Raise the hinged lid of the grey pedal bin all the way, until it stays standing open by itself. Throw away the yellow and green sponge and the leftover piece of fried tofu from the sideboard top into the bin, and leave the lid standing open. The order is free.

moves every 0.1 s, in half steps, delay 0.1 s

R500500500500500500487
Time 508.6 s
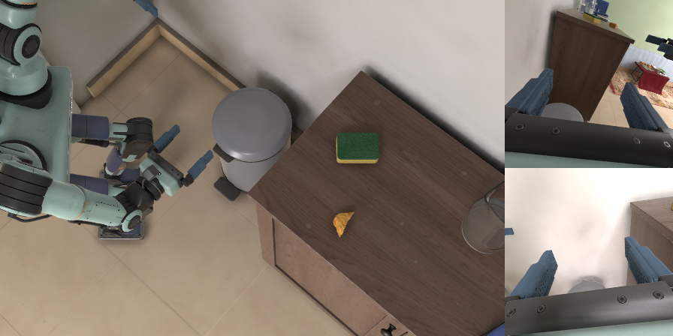C571 R454859390565507576576495435094e385787338 L434872493571507430431486429094e373799511

R504516503498498502500
R509544507495496505482
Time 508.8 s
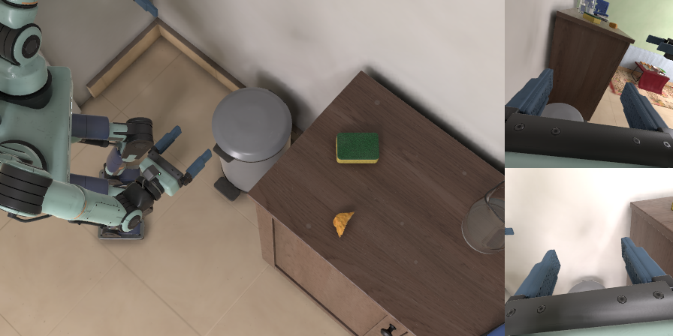C571 R454859390565507576576495436081e385787338 L434872493571507430431486429094e373799511

R512582516491492509500
R513614522486490512486
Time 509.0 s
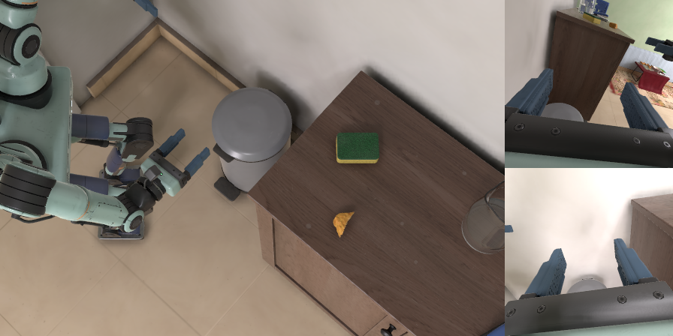C571 R454862390564509576577495436067e386788338 L434872493571507430431486429094e373799511

R510636530484490516500
R503648533481492517487
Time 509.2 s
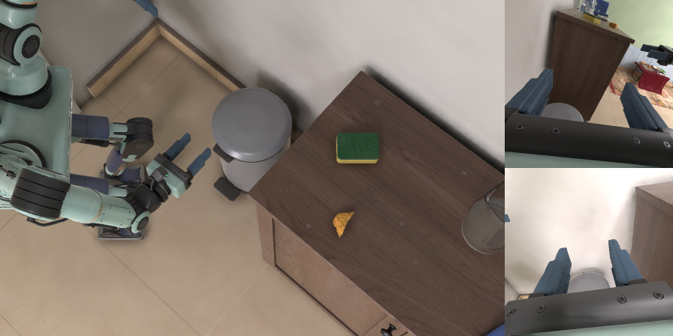C571 R456874393561515578579495439053e395795338 L434872493571507430431486429094e373799511

R499652536481494517500
R492652537481494517486
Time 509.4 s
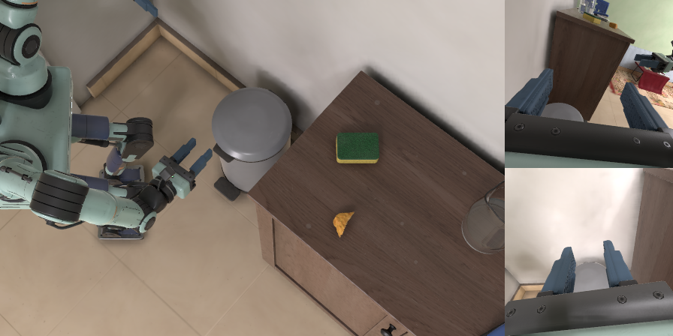C571 R456885395558522578581496441040e402801338 L434872493571507430431486429094e373799511

R490652539479496517500
R486650538479496517487
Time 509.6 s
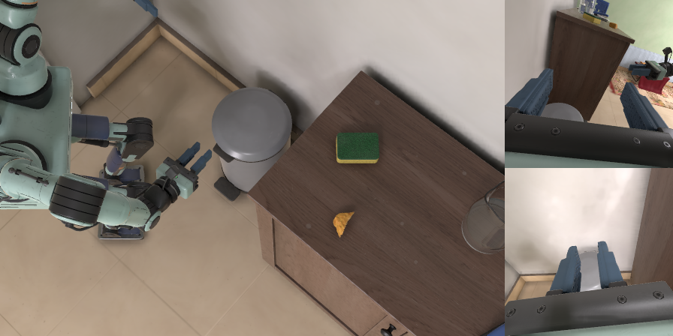C571 R455894398556527578582497442026e405805338 L434872493571507430431486429094e373799511

R484650540479498517500
R482650540479498517487
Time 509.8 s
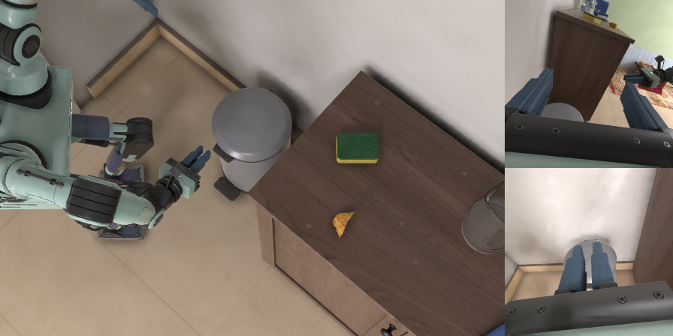C571 R454909401554535577582498443013e414815341 L434872493571507430431486429094e373799511

R482650540479498517500
R482650540480498515500
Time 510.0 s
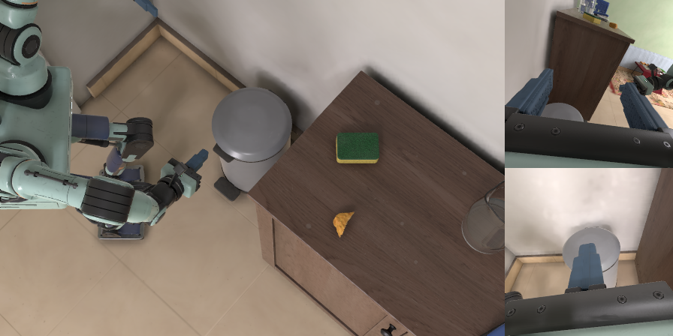C571 R453918404552540575583498444000e416819342 L434872493571507430431486429094e373799511

R482650538480500515500
R482650538480500515500
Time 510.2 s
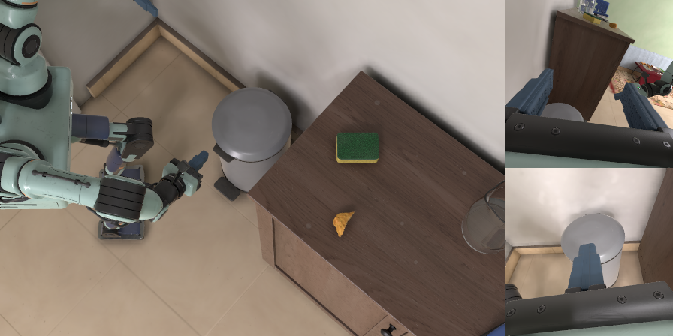C571 R452932408550547573583499444000e422832347 L434872493571507430431486429094e373799511

R480648538477500517500
R480648538477500517500
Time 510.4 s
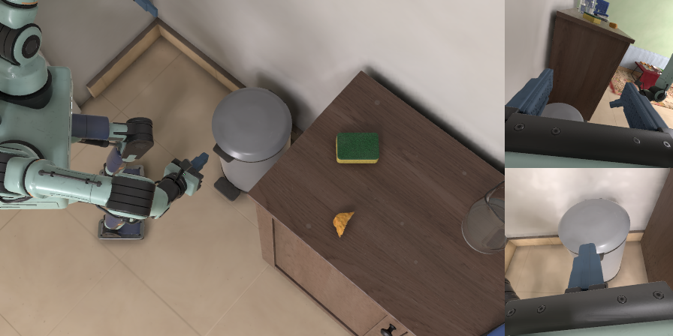C571 R450944411547553570583499444000e425840351 L434872493571507430431486429094e373799511

R481634536480500515500
R484612528484500512500
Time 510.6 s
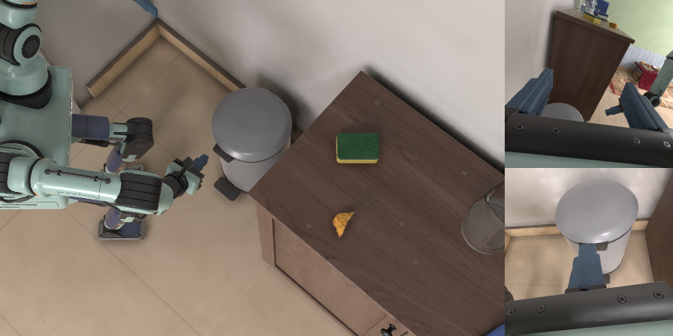C571 R449953413545558567583499445000e426844354 L434872493571507430431486429094e373799511

R489576521489500508500
R494542511
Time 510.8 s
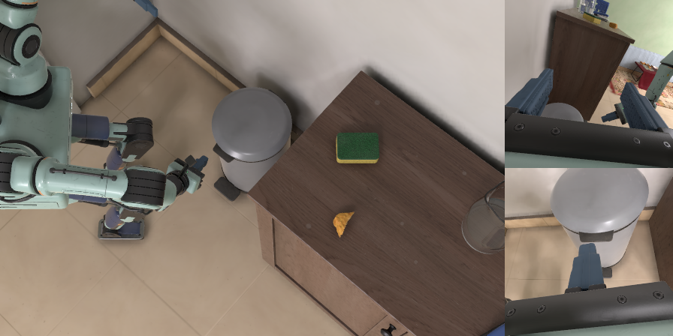C571 R448961415543562565583500445000e427851358 L434872493571507430431486429094e373799511

hold
hold
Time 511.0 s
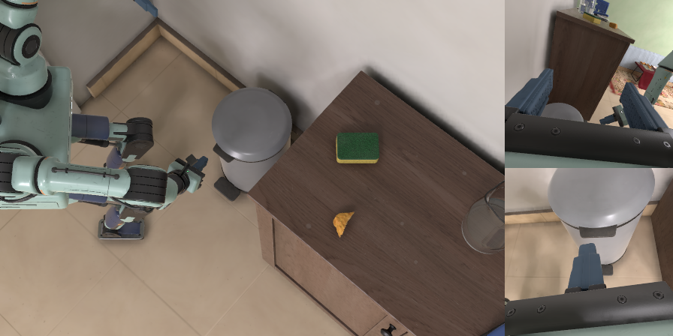C571 R447965416543564564583500445000e427854361 L434872493571507430431486429094e373799511

hold
R502504498
R509522495
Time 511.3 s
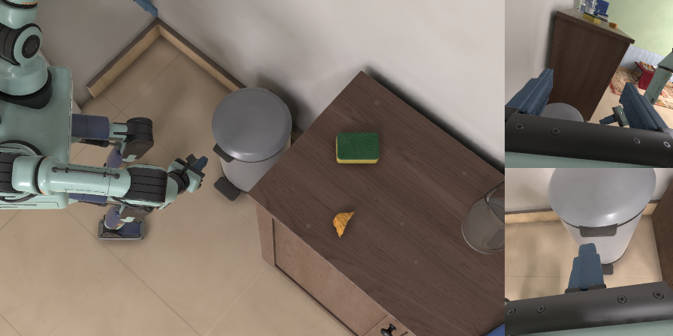C571 R447965416543564564583500445000e427855361 L434872493571507430431486429094e373799511

R517548494
R524580504
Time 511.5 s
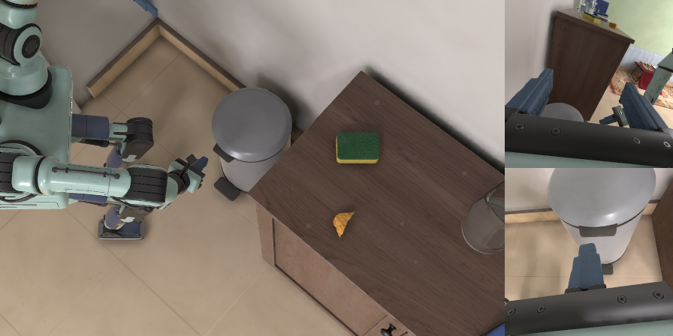C571 R448966416543564564583500445000e427855361 L434872493571507430431486429094e373799511

R530600519
R532604531
